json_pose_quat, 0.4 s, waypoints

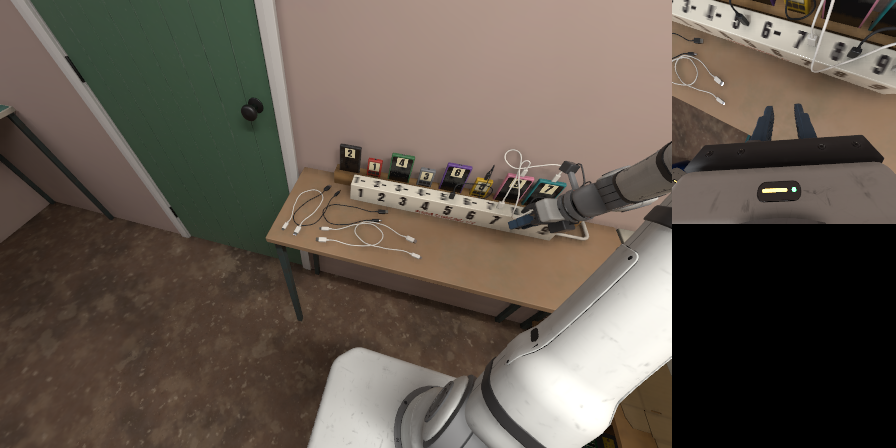R 561 -143 143, 25 35 -90, 45 -87 -21, 29. Base. Camera -5 172 705, 59 19 -78, 30 -95 0
{"arm": {"position": [0.561, -0.143, 0.143], "rotation": [0.148, -0.952, -0.212, -0.166], "gripper": 0.029}, "base": [0.000, 0.000, 0.000]}

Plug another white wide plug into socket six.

{"arm": {"position": [0.540, -0.047, 0.122], "rotation": [0.110, -0.925, -0.363, 0.015]}}
